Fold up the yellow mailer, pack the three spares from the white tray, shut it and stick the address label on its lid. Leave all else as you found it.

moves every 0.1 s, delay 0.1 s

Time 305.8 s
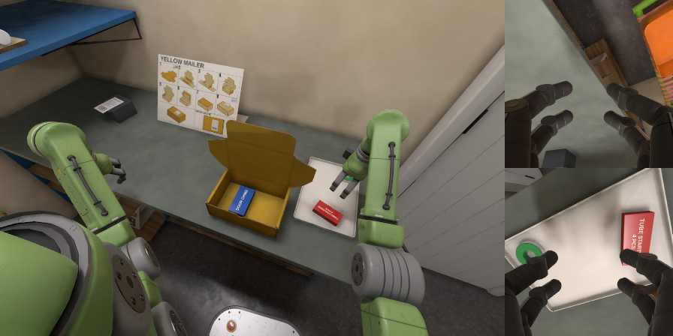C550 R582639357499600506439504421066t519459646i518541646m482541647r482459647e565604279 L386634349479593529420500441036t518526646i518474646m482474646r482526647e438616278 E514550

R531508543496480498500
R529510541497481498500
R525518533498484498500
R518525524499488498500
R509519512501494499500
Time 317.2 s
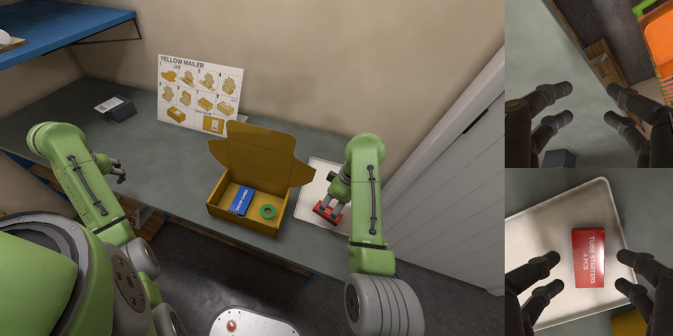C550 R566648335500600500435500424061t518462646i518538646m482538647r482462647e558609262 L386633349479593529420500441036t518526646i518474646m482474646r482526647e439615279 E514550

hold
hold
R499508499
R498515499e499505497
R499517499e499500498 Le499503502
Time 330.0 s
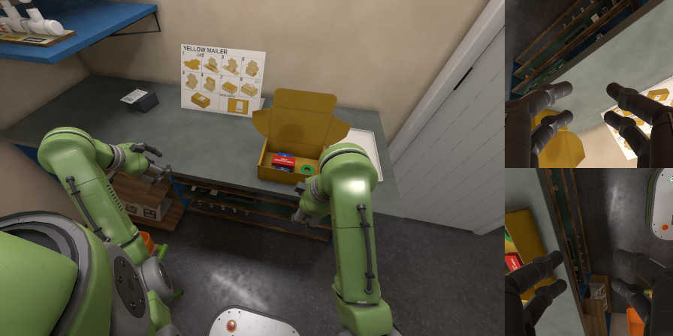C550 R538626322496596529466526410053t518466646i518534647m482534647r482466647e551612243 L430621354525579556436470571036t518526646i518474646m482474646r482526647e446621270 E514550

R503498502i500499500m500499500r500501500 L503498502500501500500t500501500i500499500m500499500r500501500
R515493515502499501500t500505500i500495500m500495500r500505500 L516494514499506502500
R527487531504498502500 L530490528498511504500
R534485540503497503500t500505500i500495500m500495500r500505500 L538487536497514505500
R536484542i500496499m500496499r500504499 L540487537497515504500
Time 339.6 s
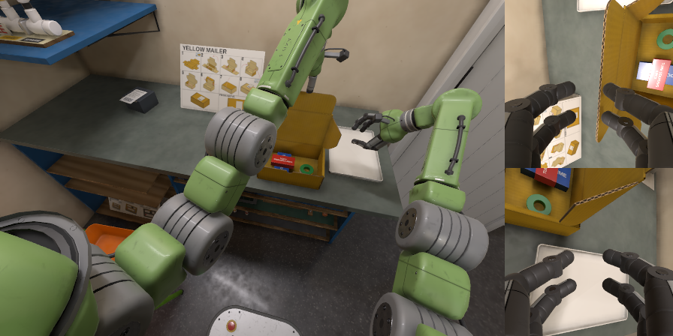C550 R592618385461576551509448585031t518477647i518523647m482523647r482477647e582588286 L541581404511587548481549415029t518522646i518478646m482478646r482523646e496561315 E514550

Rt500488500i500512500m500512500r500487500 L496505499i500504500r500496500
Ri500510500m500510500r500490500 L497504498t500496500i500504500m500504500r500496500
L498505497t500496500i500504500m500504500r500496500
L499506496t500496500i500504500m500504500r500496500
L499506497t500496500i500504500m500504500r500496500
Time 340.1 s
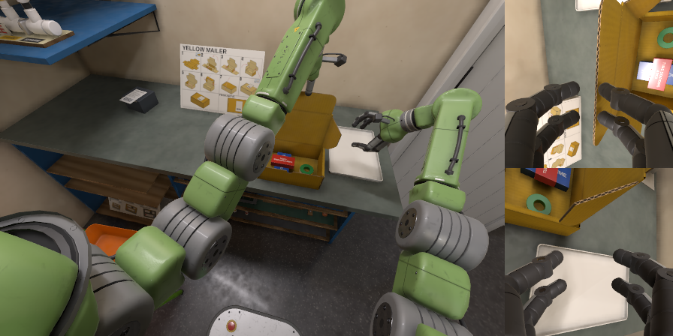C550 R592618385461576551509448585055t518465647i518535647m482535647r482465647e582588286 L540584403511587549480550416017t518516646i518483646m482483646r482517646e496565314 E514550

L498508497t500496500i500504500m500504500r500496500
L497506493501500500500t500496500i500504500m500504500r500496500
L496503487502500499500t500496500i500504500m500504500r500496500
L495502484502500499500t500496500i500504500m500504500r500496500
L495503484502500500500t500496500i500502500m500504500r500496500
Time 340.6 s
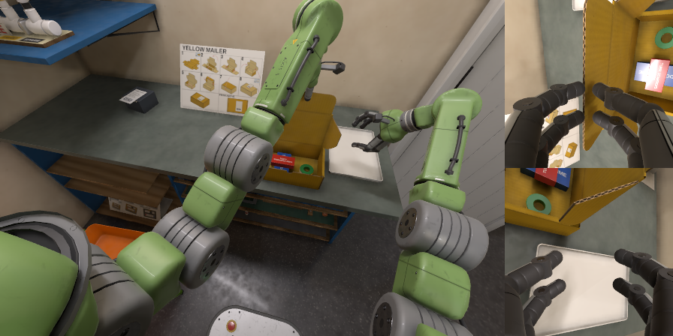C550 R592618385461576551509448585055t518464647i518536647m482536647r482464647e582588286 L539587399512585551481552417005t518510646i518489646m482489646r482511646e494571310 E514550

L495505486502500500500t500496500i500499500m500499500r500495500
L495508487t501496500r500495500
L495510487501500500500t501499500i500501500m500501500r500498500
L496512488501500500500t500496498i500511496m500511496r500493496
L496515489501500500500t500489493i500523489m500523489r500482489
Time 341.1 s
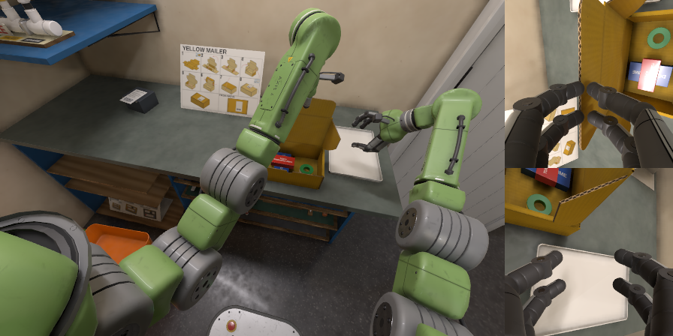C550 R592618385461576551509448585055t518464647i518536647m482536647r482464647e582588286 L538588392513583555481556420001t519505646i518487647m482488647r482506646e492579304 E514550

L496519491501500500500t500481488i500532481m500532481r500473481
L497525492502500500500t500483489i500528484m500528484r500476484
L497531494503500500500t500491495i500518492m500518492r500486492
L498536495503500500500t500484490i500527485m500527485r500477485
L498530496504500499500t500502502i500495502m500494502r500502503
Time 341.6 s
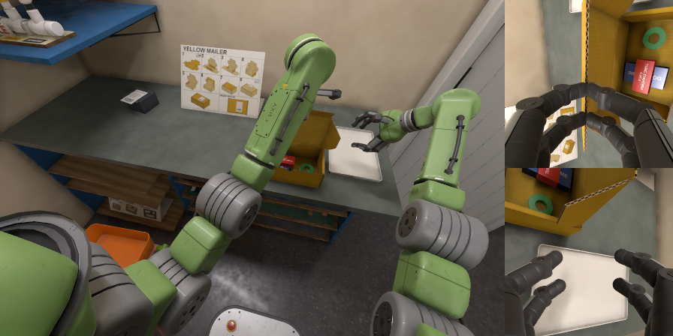C550 R592618386461576551509447585055t518464647i518536647m482536647r482464647e582588287 L537596388514578561482562424000t519503644i518492644m482493644r482503644e489592298 E514550

L497526496505500499500t500499500i500504499m500503499r500497500
L497525497506500499500
L499525500507500499500
L500525504506499499500
L500524507505499499500m500504499r500497498
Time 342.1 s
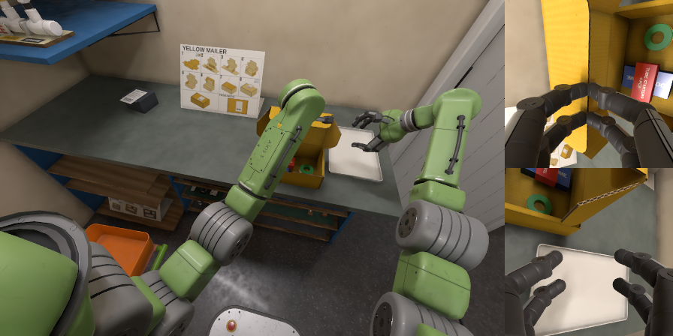C550 R592618385461576551509447585055t518464647i518536647m482536647r482464647e582588287 L536609386516571569484570431000t519504645i518493644m482492645r482503645e486605290 E514550

L501521509505500499500t500496499i500505499m500506499r500495498
L501517509504500499500t500495498i500507498m500507498r500493497
L500512507503500499500t500494497i500508497m500509497r500492496
L498498497499500501500t500492496i500510495m500511495r500490495
L496484488495500502500i500511495m500512495r500488494
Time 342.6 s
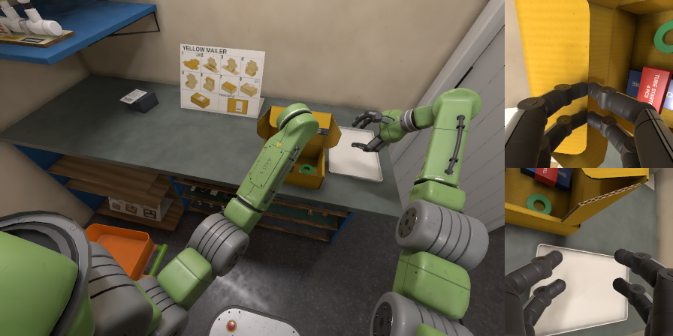C550 R592618385461576551509448585055t518464647i518536647m482536647r482464647e582588286 L537617390517566573485575436000t519504646i518493645m482492645r482504645e484609289 E514550

L496473487493500501500t500498499i500502499m500502499r500497499
L497470491491500502500t500499499r500498499e509477514
L498467496490500502500i500501499m500501499r500498499
L499465498490500502500i500502499m500502499r500498499
L497463494492500502500
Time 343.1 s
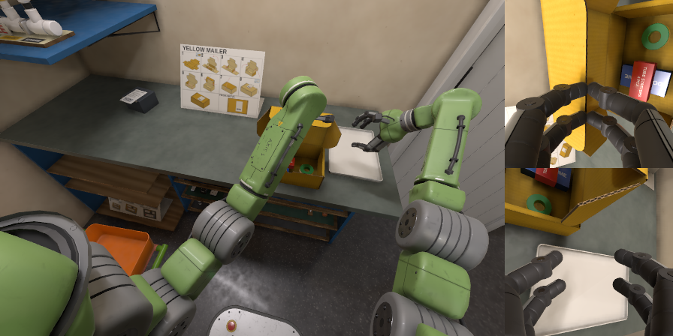C550 R592618385461576551509448585055t518464647i518536647m482536647r482464647e582588286 L536600385514578561483563424000t519505646i518492645m482491645r482505646e489595295 E514550

L493463490494501501500
L478476496498506497500
L462490506501511492500
L451502515503513488500
L449507520504514487500t500497500i500503500m500503500r500497499
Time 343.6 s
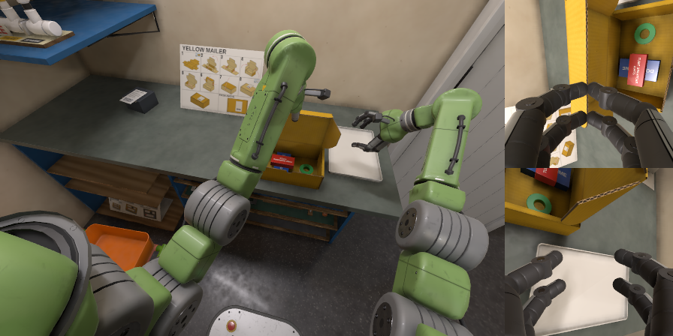C550 R592618385461576551509448585055t518464647i518536647m482536647r482464647e582588286 L523591386529577557478563426000t519505646i518492645m482491645r482505646e478592297 E514550

L450509522505515488500
L451509521505514488500m500503499
L452511521503513488500t500497499i500504499m500504499r500496499
L455515523499511490500
L462522527491508495500
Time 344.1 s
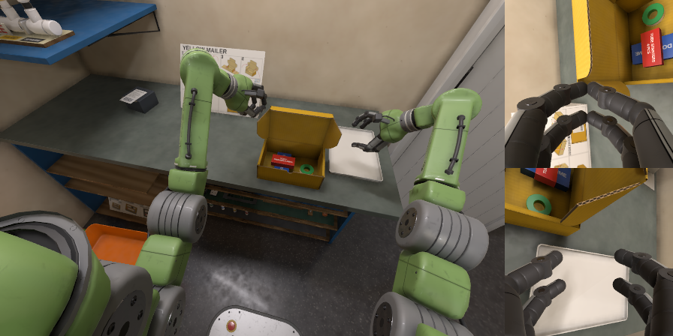C550 R592618385461576551509448585055t518464647i518536647m482536647r482464647e582588286 L500596396556565551475572435000t519504647i518491646m482492646r482505646e459598302 E514550

L471528528484504500500i500505498
L482532525483501503500
L492533519486500503500
L501532512492500502500
L506528505
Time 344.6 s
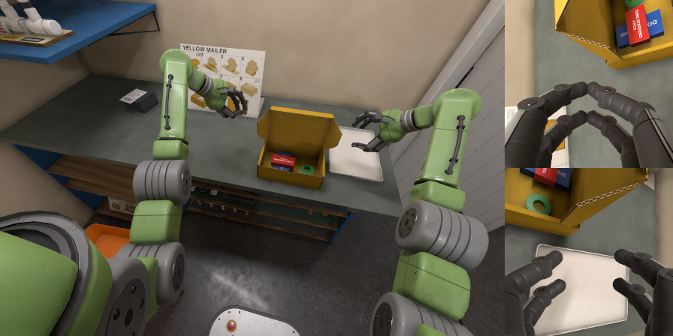C550 R592618385461576551509448585055t518464647i518536647m482536647r482464647e582588285 L489612408559575530471554421000t519504647i518492646m482492646r482505646e455589316 E514550

L506518501i500504498
L503506499501499501500
hold
Li500504499
hold
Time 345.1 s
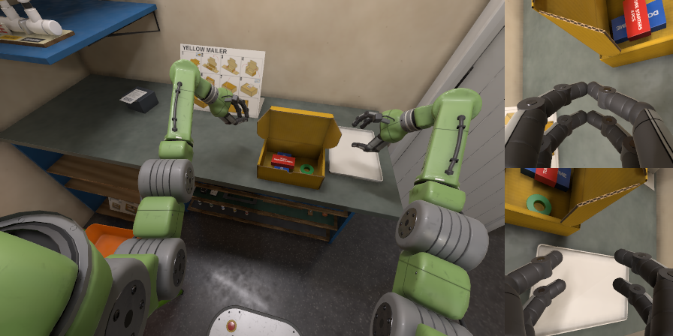C550 R592618385461576551509448585055t518464647i518536647m482536647r482464647e582588286 L491618410558576530471553420000t519504647i518492646m482492646r482505646e456592316 E514550

hold
hold
L501498499
hold
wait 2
R499501505497500501500 L502501503496500501500t500501499i500501499m500501499r500499499
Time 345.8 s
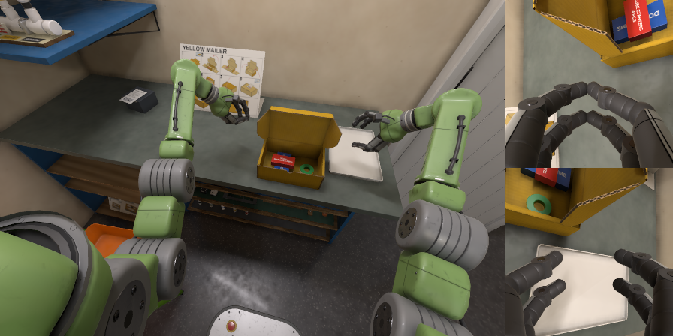C550 R592618385461576551509448585055t518464647i518536647m482536647r482464647e582588286 L491618410558576530471553420000t519504647i518492646m482492646r482505646e456592316 E514550

R499502511494500501500e505487519 L506501508493500502500t500514501i500489501m500490501r500512501
R499502514493500501500e506485523 L508501511492500502500t500523501i500476501m500477501r500526501
R499502513493500502500e506483523 L508502510493500502500t500525500i500473500m500474500r500529500
R498500512493500502500e505479521 L508501508493500502500t500519499i500481500e506480519
R498500511493500501500e504479522 L508500507493500502500e506482520
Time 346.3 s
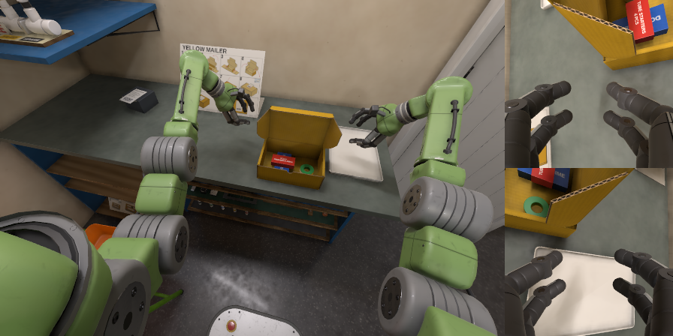C550 R591619392458582540510461591056t518464647i518536647m482536647r482464647e585579296 L496620415555582517469539413053t519534647i518465647m482466646r482533647e459580326 E514550

R496500510494501501500e503482520 L507499505495499501500t500504500i500497500r500504500e505484517
R495500508496501501500 L508500503496499501500m500499500
R493500506498500500500 L509500501
R491500503 L509500499
R491500502 L508500498
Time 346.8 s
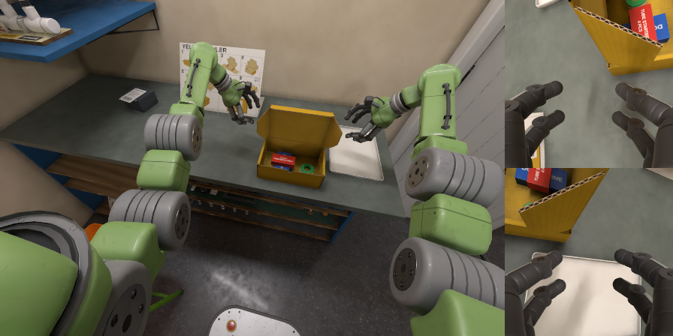C550 R588619397457583535511466593056t518464647i518536647m482536647r482464647e585571303 L500619417554583513469534411056t519536647i518464647m482464646r482536647e461574331 E514550

R491500501 L508499497500500500500
R488500498500499500500 L509499493500502500500
R486499494500497499500 L510499488500503501500
R485499492500494498500 L511499486501506501500
R484499493501491498500 L511499487502509501500
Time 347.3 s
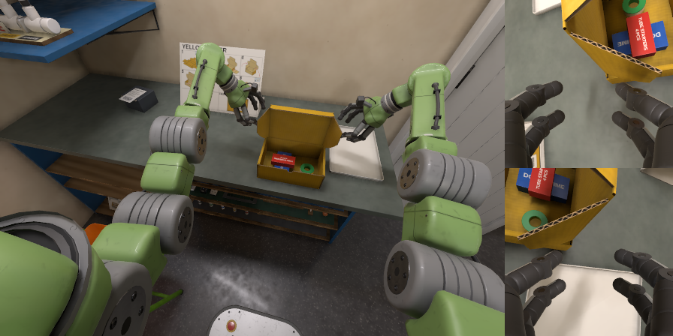C550 R582619396457584533504466594056t518464647i518536647m482536647r482464647e581573303 L506619413554584511463535414056t519536647i518464647m482464646r482536647e464575330 E514550

R484499494501490498500 L512499488503510502500
R484499496501489498500 L512499489502511502500
R484499497501490498500 L513499490502511502500
R483499497501491498500 L513499491501509502500
R483499497500492498500 L514499491501508501500
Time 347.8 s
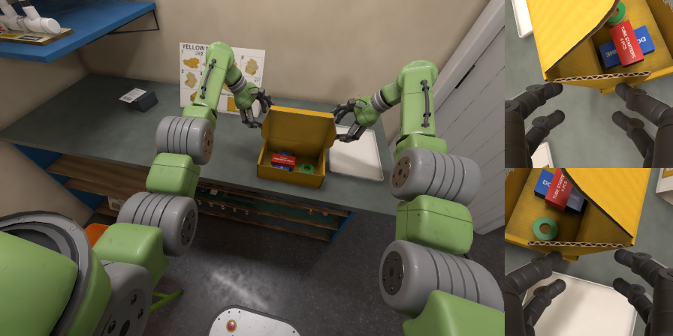C550 R574619395455585527487464592056t518464647i518536647m482536647r482464647e578572304 L512619409552585504448536423056t518536647i518464647m482464646r482536647e468574329 E514550

R485499498500493498500 L513499491501506501500
R490498499500496499500 L508499493500503501500
L503499496
hold
Lt500500499
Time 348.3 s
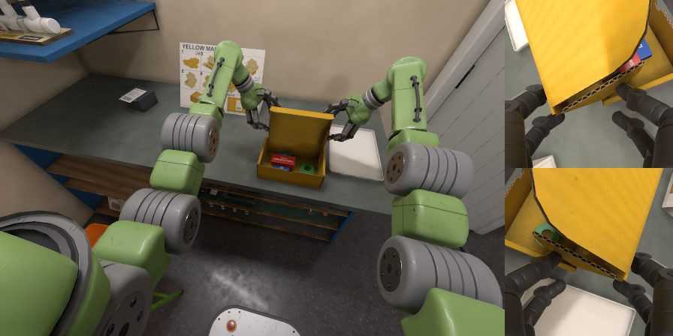C550 R570619395455586523480465591056t518464647i518536647m482536647r482464647e576571306 L516619407551586502443535426056t518536647i518464647m482464646r482536647e470573330 E514550

R499500496501500500500 L500500497501500499500
R498501491505500499500 L498501491505501498500
R497503484510500498500e498517490 L496502484510501498500e495539477
R495504479513500498500 L496503479513500497500
R494505477517500497500 L496505477516500496500t500500501
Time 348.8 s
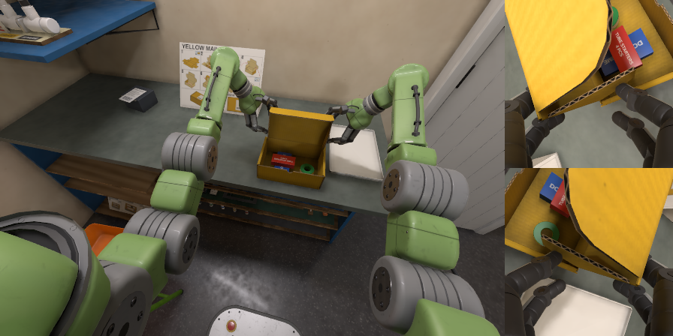C550 R569620390457584534479454586056t518464647i518536647m482536647r482464647e574580295 L515620403554583512444546432056t518536646i518463647m482464646r482536647e468587320 E514550

R494508478518499496500 L495508478517501496500
R494511480518499495500 L496511480518501496500i500501500
R495514482518499495500 L497514482519501496500
R495516483519498495500t501500500 L497516483519501496500
R496517485519498496500 L497516484519501495500i500503499
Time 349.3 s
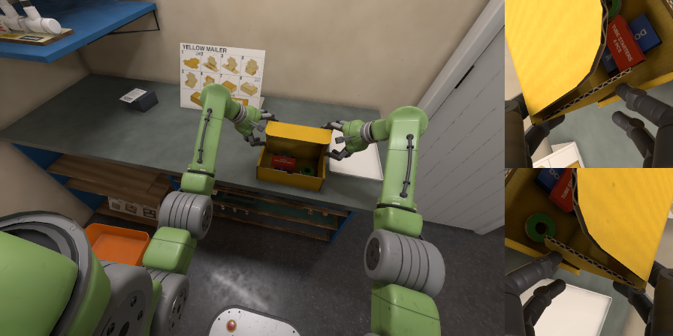C550 R567625381463571560473430566057t518464647i518537647m482536647r482464647e567604273 L513626394559571538447570452057t518536647i518462647m482464646r482536647e465611300 E514550

R496518486520499496500i500498500 L497517485520501495500
R497515488517500496500 L497515488518501496500
R498509493509500497500i500498500 L498509493i500503500
Ri500497500e501529502 Lt501500500
hold
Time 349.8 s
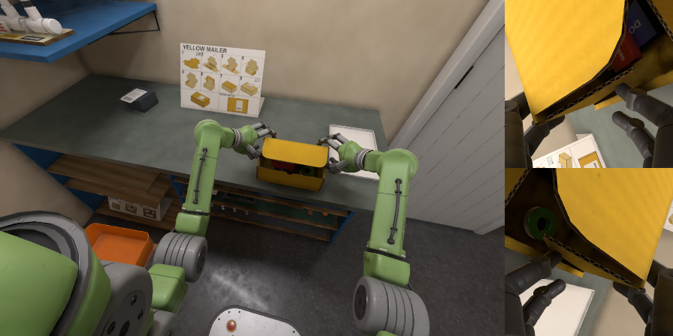C550 R566630378466558574468419548057t519464647i518537647m482536647r482464647e564616261 L512630390563557552450582471057t518536647i518463646m482464646r482536647e462623287 E514550

R500501500e502524507 Li500504500
Rt499500500
hold
L496498501
Rt500500499 L489494505
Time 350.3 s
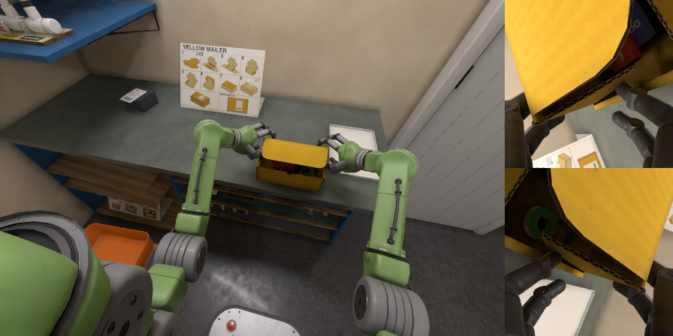C550 R566631378466558574468419549057t518464647i518536647m482536647r482464647e564615261 L511631390563558552450581470057t519536647i518464646m482464646r482536647e462623287 E514550

L481488509500499501500t499499499
Ri500497499 L475482509498498502500i500501500
L475477505492495505500t499500500i500498500
L480475498483490510500
Rt500501501 L486473492478486513500
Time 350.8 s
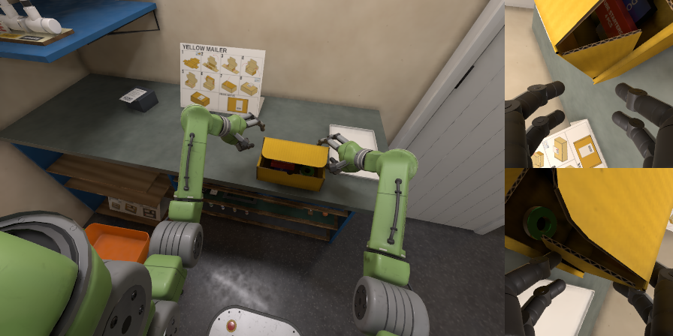C550 R566631378466558574468419549058t518463646i518537646m482536647r482464647e564615261 L500622393555568548447573456055t518536646i518465646m482464646r482536647e461614294 E514550

Ri500496500 L490473489476485515500
L494475488475485515500
L498477488475485515500
L506480486479485513500
L520485484487486510500
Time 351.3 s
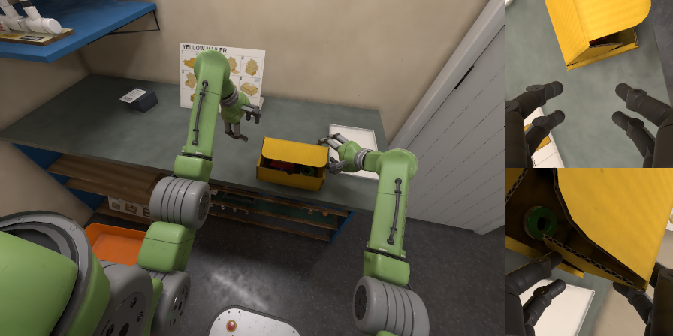C550 R566631378466558574468419549057t518464647i518537647m482536647r482464647e564615261 L497611387524594524452533419056t518536647i518464646m482464646r482536647e468588305 E514550

L533492482494487506500
L543497481498488502500
Ri500495500 L547500482498490499500
L548502484496491498500
L545505485493492498500e522492504
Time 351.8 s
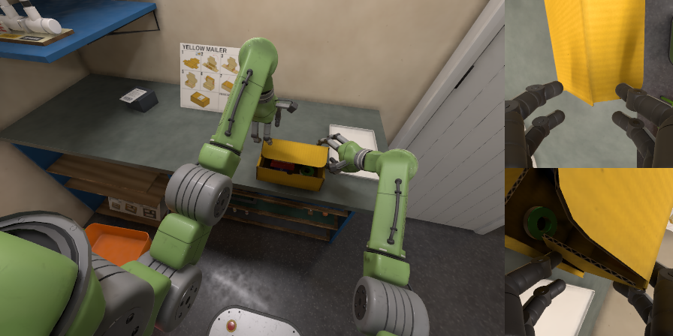C550 R566631378466558574468419549057t518464647i518537647m482536647r482464647e563615261 L519609378515597519469523408056t518536647i518464646m482464646r482536647e480581302 E514550

Ri500495499 L539509487490493499500e522494511
L527515491489495501500e519497515
Ri500495499 L513521496490498503500e513501514
L503521499493500504500e508504511
L499514500497500503500
